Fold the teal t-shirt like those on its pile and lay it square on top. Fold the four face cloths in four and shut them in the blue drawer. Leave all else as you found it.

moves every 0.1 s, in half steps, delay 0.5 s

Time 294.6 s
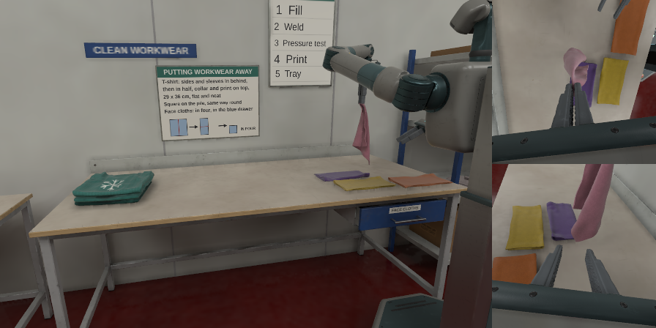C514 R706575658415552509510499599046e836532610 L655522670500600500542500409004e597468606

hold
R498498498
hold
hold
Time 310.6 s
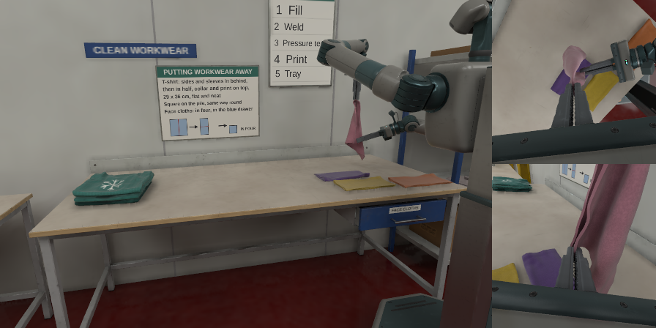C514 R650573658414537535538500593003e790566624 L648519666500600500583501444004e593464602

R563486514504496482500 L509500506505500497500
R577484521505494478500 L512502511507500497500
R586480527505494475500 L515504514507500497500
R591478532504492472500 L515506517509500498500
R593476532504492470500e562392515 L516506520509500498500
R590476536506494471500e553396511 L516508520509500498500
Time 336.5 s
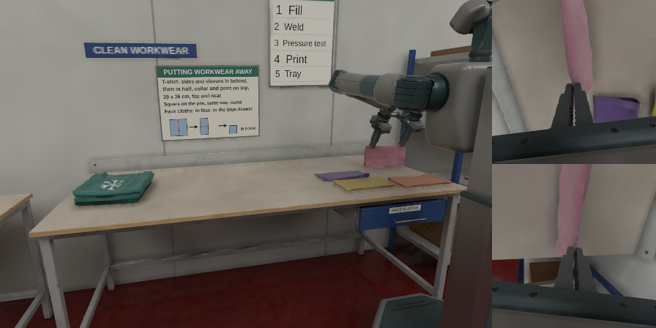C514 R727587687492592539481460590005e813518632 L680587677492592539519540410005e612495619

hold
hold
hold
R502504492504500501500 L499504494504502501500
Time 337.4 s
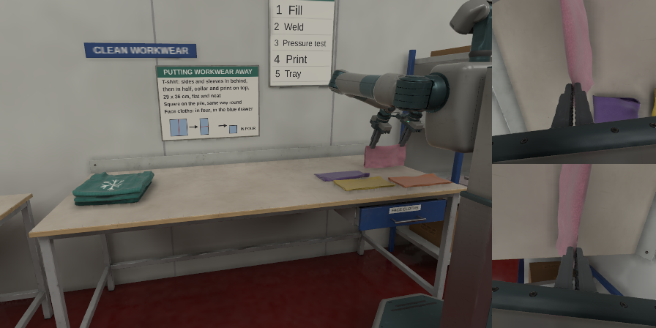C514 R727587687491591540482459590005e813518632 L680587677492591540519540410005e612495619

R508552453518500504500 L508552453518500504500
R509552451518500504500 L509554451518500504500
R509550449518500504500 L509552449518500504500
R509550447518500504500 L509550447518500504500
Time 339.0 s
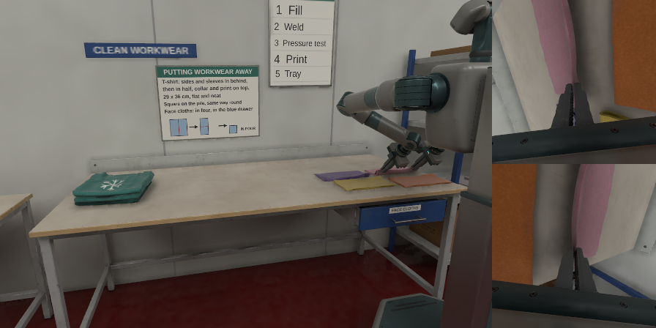C514 R733616657486572568486430570005e825546615 L686616647486571569514570430005e626523621

hold
R498498498502500500507 L498498498500500500507
hold
R498498498500500498510 L498496498500500500510
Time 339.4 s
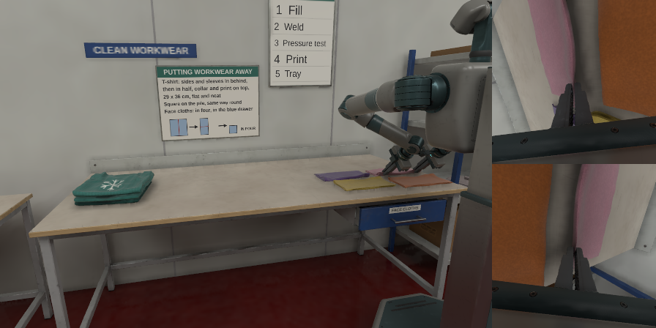C514 R734617655486571569486429569005e825548614 L686617645486571569514571431005e627526621

R498496500500500498505 L498496498500500500505
R498494500500500498503 L498496498500498500503
R498494500 L498496498
R498494500500498500503 L500494498
hold
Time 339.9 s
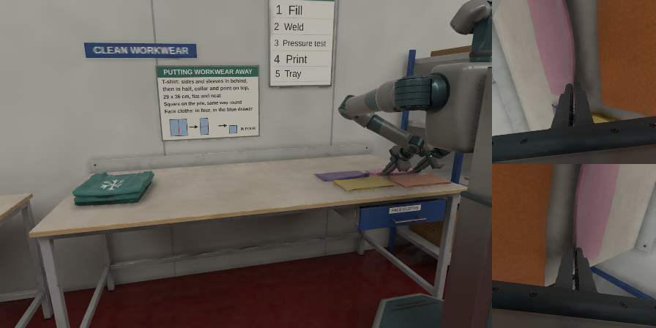C514 R734617654486571569486429569015e825548614 L686617645486571569514571431015e627525621

R498496498
hold
L498498498500500500503
hold
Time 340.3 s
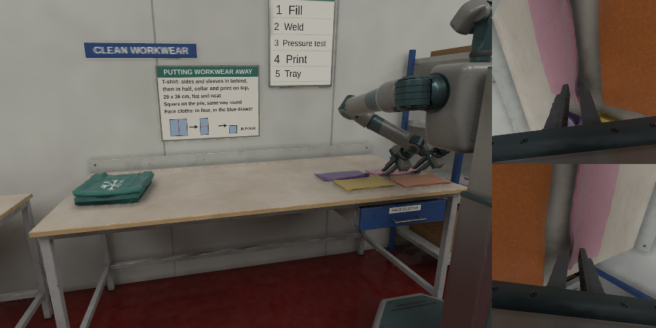C514 R734617655486571569485429569019e825548614 L686617645485571569515571431018e627525621

hold
hold
hold
R500492490 L500492490
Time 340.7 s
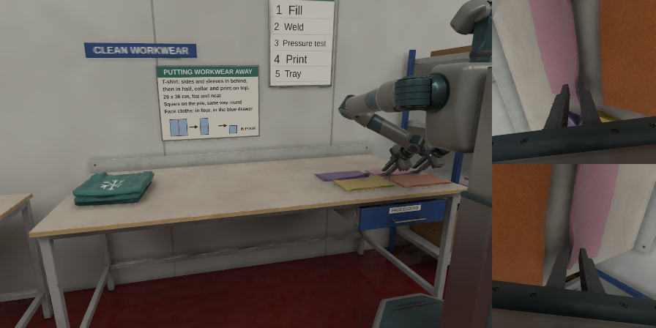C514 R734616655485571569485429569019e825548614 L686616645485571569514571431021e627525621

R502484480500502500503 L502484480
R507472469 L505472468e509484504
R509460459498502500500 L507460460498500500504
R510444455492500498500 L508446455492500498500
R507436457488500497506 L508434455486500497506
R504450470488500497500 L507424459480500496500
R501472484 L506424462477500495500
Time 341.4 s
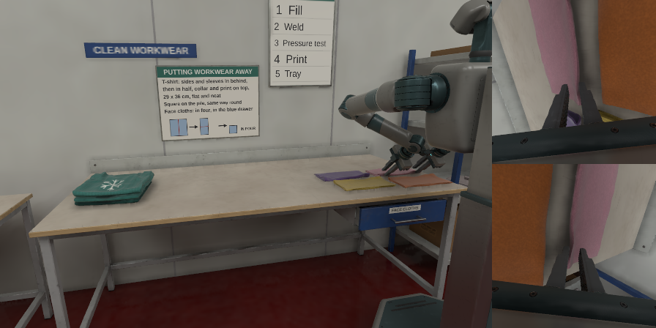C514 R734615653486571569485429569022e826548614 L687615643485571569515571431021e628524621

R499490494 L505446475482500496500
L503470486
hold
L498496498
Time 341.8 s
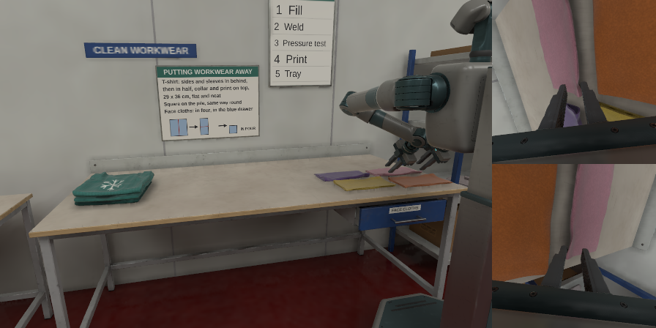C514 R736606646486574566485433572028e827543614 L688606636486574565515567427028e627518622

hold
hold
hold
B499500500
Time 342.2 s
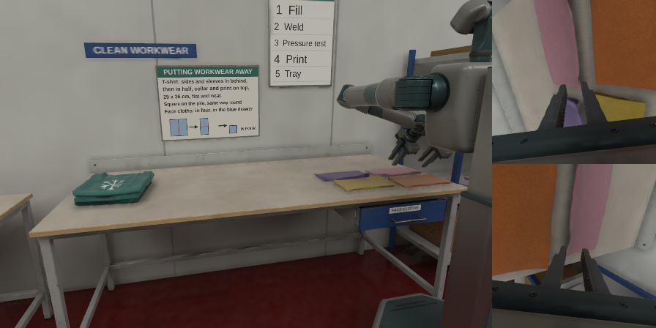C514 R736604645487575564485434574028e827543615 L689598632488580558516559421028e624512622

B491501500
B477504500
B462506500
B451507500
B446508501
B449508501
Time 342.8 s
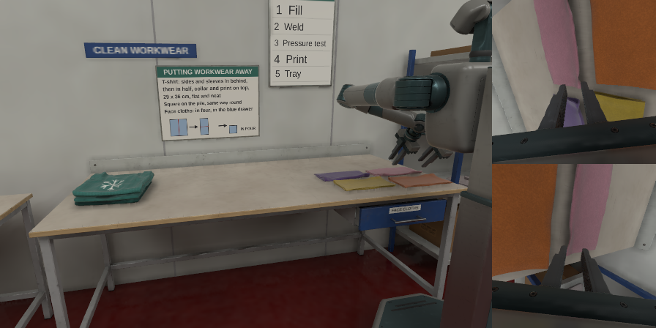C514 R736604645487575564485434574028e827543613 L689598632488581558516559421028e624512621

B459506500
B474504500
B489502500
hold
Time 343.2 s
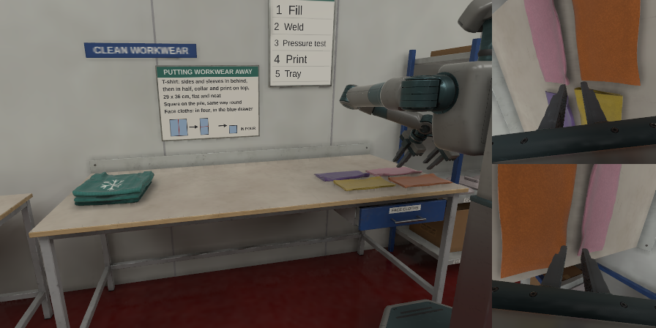C514 R736604627486575564485434574028e828543594 L690597614488580558516559421028e625512602

hold
hold
hold
hold
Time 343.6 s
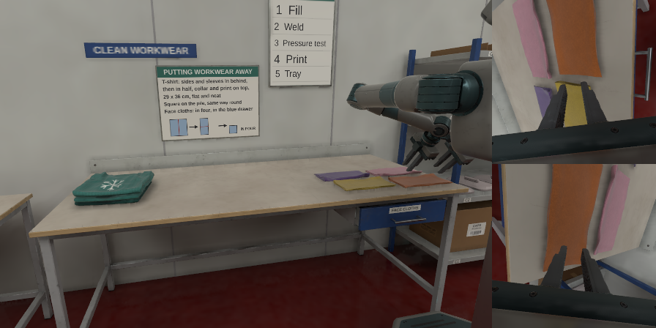C514 R737604611486575565485434574028e829543582 L690597599488580558516560421028e625512589

hold
hold
hold
hold
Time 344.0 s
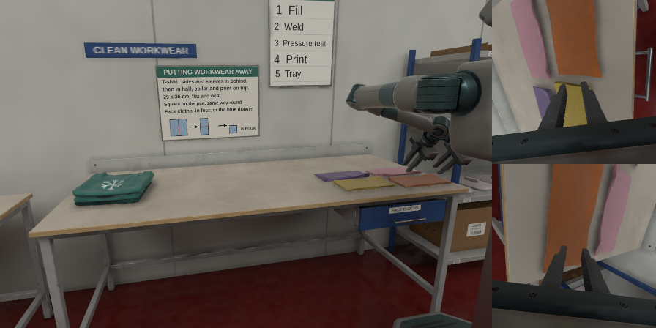C514 R737604613486575564485434574028e829543582 L690598600488581558516559421028e625512589

hold
E500503
E500519
E500541
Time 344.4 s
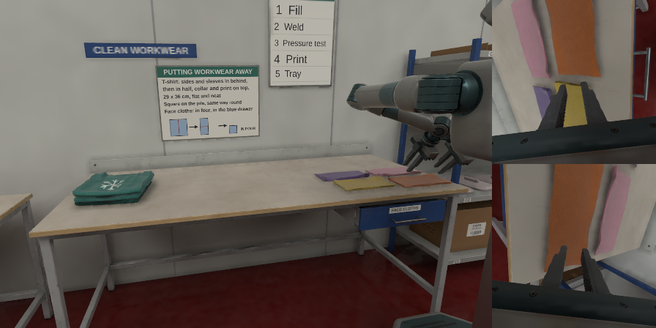C514 R737604612487575564485434574028e829543582 L690597599488580558516559421028e625512589

E500555
E500548
hold
hold
hold
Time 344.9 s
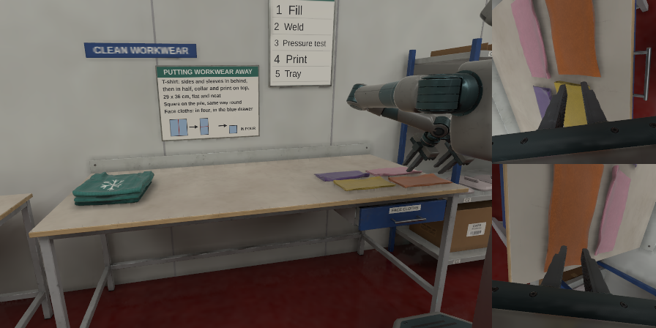C514 R737604612486575564485434574028e829543582 L690597599488580558516559421028e625512589

hold
hold
hold
R498498498500500500504 L499498496500500500504
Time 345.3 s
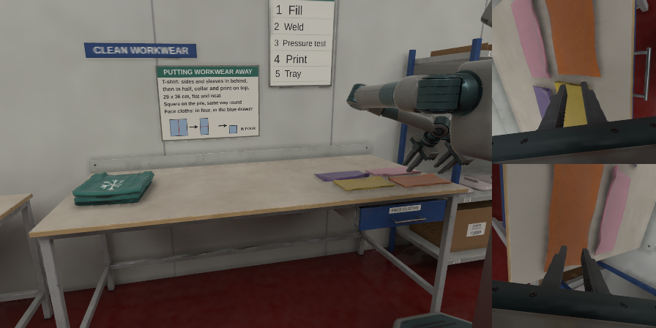C514 R737604612486575564485434574028e829543582 L690597599488580558516559421028e625512589

R498496500498504502500 L499498487
R496494501495508503500 L499498477
R493492503490514506500 L500500461498500500500
R491490504484518509500 L501500449496500499500
R489488506481522512500 L501502437
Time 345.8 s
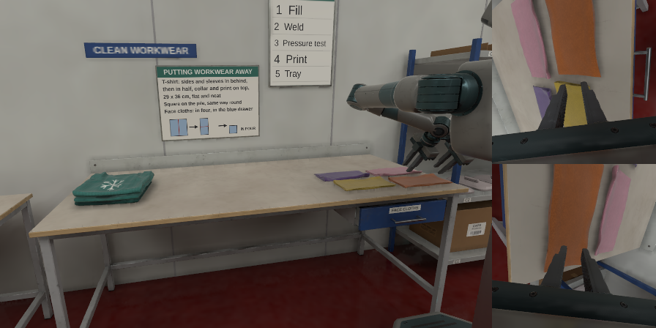C514 R737604612486575564485434574032e829543582 L690597599488580558516559421030e625512589

R487486505477526513503 L503504429496500499500
R486486507477528513500 L504506427496500499500e528520504
R484484507476530515500 L503506431494500499497e536508502
R484486507476530515500 L502508435e534502505
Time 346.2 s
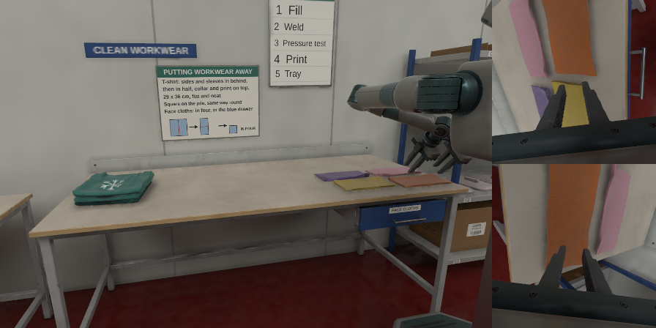C514 R736603613488578561492438578032e827542584 L690597594488581557516559421032e627514589

R484488507477530513500 L501510441494500499500e538496502
R484488507479532512500 L500514445e534506501
R485488505479534510504 L499516447e528518502
R482488506481534510500 L499520449e527532500
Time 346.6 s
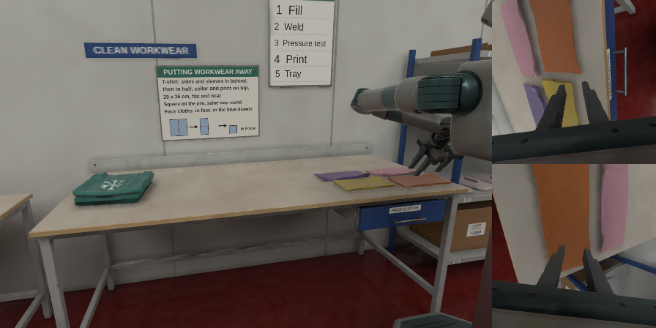C514 R734601615490585552510449585035e825540587 L691598583489582555517557419032e632517590

R483490504482536508500 L499524449e527542498
R483490504482536508500 L498528453498498500500e526540495
R483490504482536508503 L498532454e524544493
R485490505482534508500 L498536461
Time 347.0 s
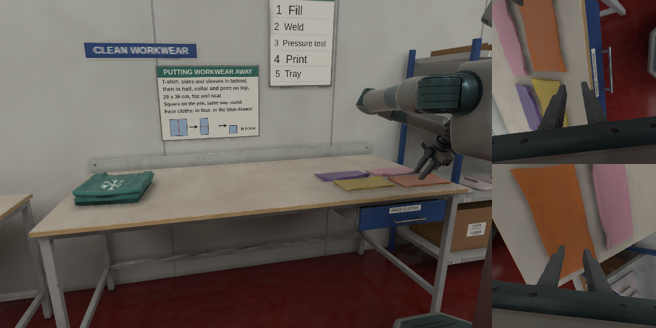C514 R732600616492590542530462587040e821539589 L691601573489584554517555418029e638518590

R483492504482534508500 L497538465
R485492505482536508500 L498540473
R483494502482536508500 L497540477
R483496502482536506500 L497540485498500500500
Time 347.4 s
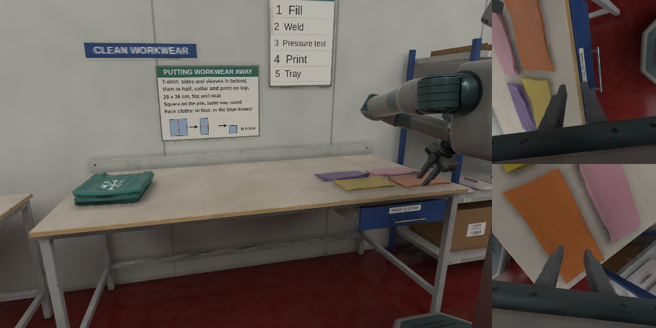C514 R729598617495594533550473583042e817540593 L691605566489584553517554418029e643525589

R485498503485536505504 L494540490
R485498503485538503500 L495542495
R485498503485538501500 L493544494
R485498503485538501500 L495546497
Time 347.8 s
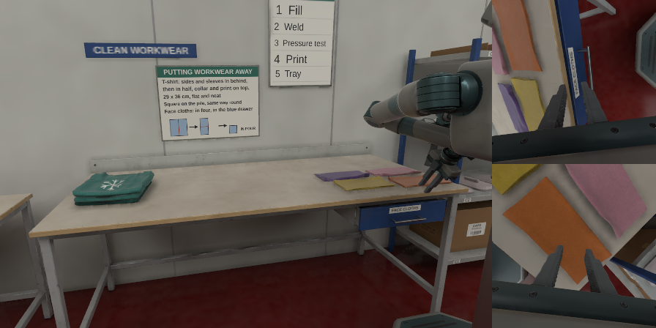C514 R727597618496597524567485573042e813540595 L691612561489584552518554417029e646533588

R485498503485538501500e473502512 L495548497
R485498501485538501500 L495550497
R485496501487538501503 L495550497e497520493
R485498501487536501500 L495548497e497520493
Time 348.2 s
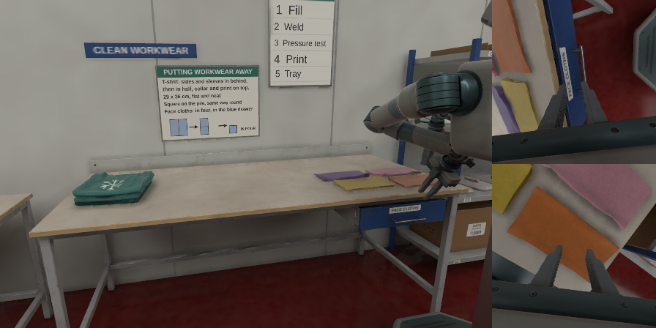C514 R724597619498599515582493557046e808542597 L690620560489585552518553417029e646538586

R487498501490532500500 L497544497
R492498500490524500500 L497536497
R492498498494518501500 L497526497
L497514497
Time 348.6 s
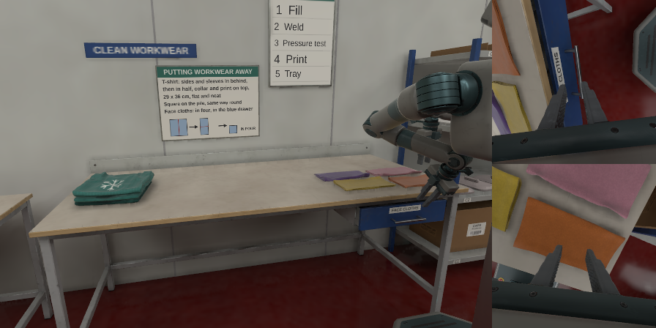C514 R722597620500600506593498538049e804542599 L689628560489585552518553417029e645543585

hold
L500500498
hold
hold
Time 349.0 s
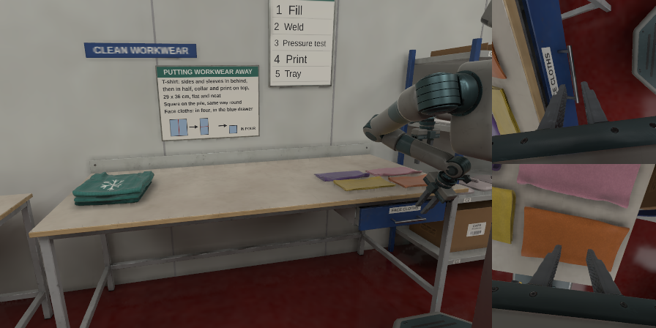C514 R720597621500600500597500523049e801543600 L689635559489585552518553417029e645547583

hold
L497506503
L496514509502502500500
L494526517
L495534523504500501500e479516493
L493546531504500501500e466528486
L492552535504500501500e448548476
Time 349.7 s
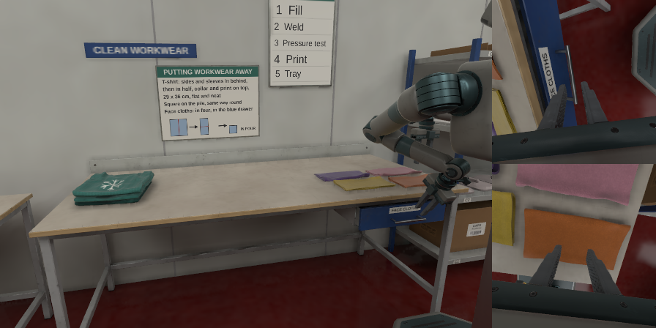C514 R720597621500600500598500521049e801544600 L689636560489585552518553417029e644547583

L490556539504502501500e433558467
L490558539e427566460
L490554537502500498500e433560459
L491548531502500498500e443552461
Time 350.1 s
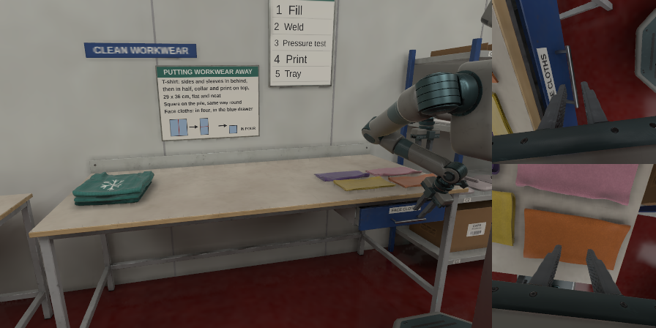C514 R720597621500600500598500521049e801543600 L688642564489584553517554418029e642550582

L493536523e458538468
L494526517e468528477
L496516509e481516486
hold
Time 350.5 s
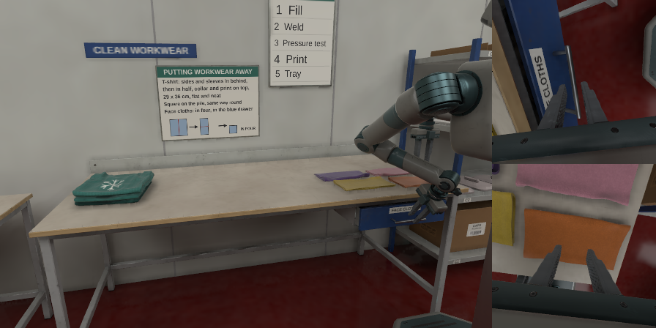C514 R720597621500600500598500521049e801544599 L687652570488583554516556418029e631560576

hold
hold
hold
hold
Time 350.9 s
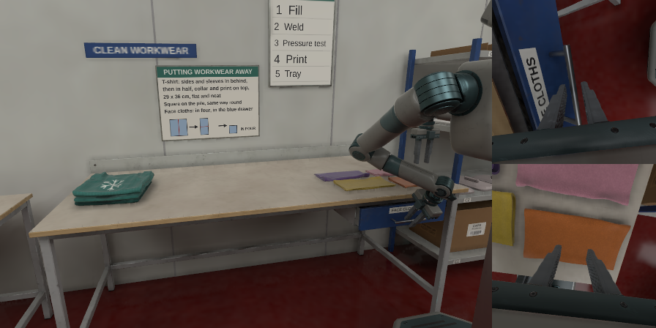C514 R720597620500600500598500521049e801544599 L686657574488583555516556419029e625566572

L500498498500500500493
hold
L500498498500500500495
hold
L498498498500500500493
hold
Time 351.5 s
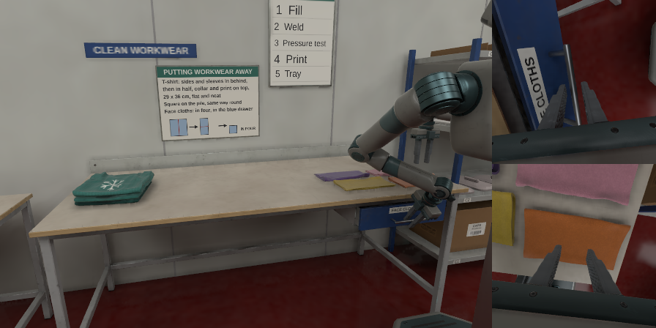C514 R720597621500600500598500521049e801544599 L686658574489583555517556419023e625566571

L498498498500500500496
hold
hold
hold
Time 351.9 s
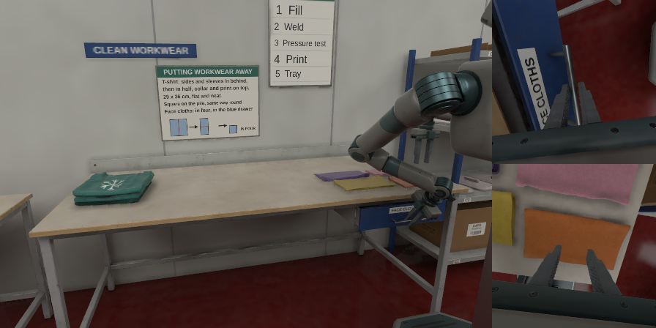C514 R720597621500600500598500521049e801544599 L686658574489583555517556419012e625566571

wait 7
L500498492e493508494
L501498484e489518485
L504498470498500500500e487530475
L507498457e493532474
L510498447496500499500
L511498439494500499500
L512500437
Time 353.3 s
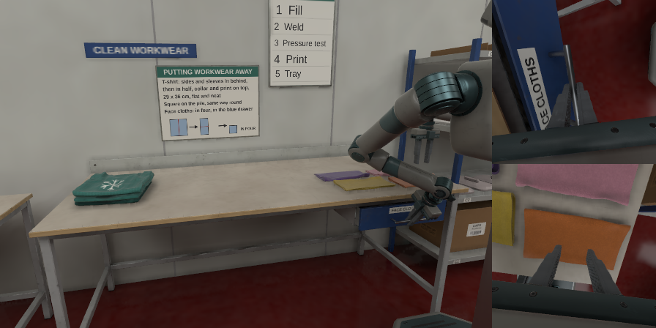C514 R720597621500600500598500521049e801544599 L686658574489583555517556419012e624568570

L512500435492500498500
L512500435490502498500
L513500433486502497500e508516490
L513500433486500497500e508514490
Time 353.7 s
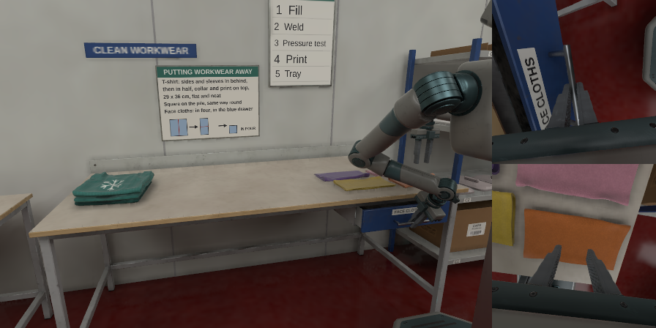C514 R720597621500600500598500521049e801543599 L688658567489584554517555418012e624573566

L513500433486500497500e508516490
L513500433486500497500
R498498498 L512500435486500497500
L512502435484500497500
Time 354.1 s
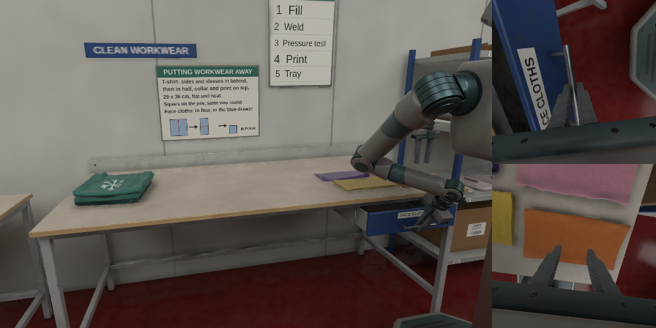C514 R720597621500600500598500521049e801543599 L690658557490586550517551416012e626577563

L513502433484500497500
L513502433484500497500
L513502433484500497500e505516485
L512502437484500497500e505512489
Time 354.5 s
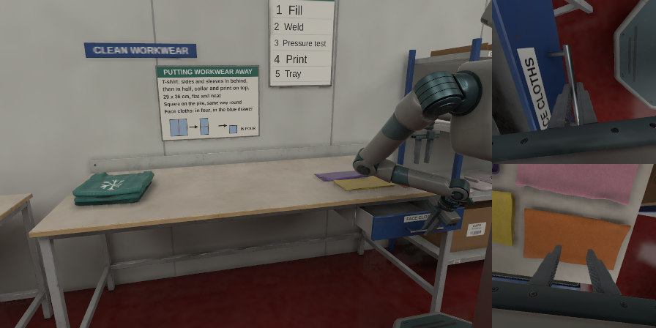C514 R720597621500600500598500521049e801544599 L692658548491590544518545412012e627580561

L510502445487500495500
L508502455491502496500
L506502464492500498500
L503502476494500499500
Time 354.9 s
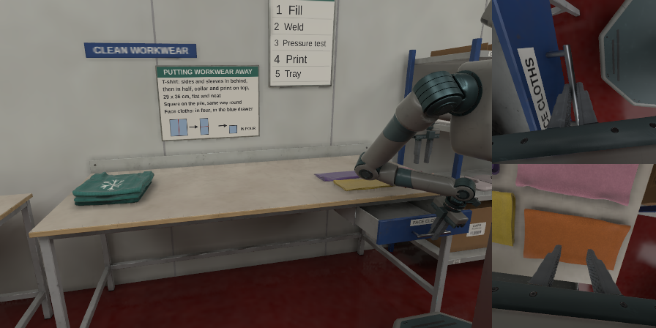C514 R720597621500600500598500521049e801544600 L694658537492593536519537409012e628584558

hold
hold
hold
hold
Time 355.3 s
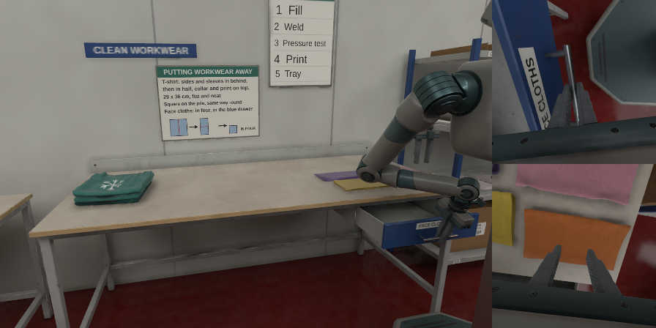C514 R720597621500600500598500521049e801544599 L695658530494595531519531407011e629585556

L501502488
L501502484496500499500
L502502480
L503504478494500499500
L503504476
L503504476494500499500
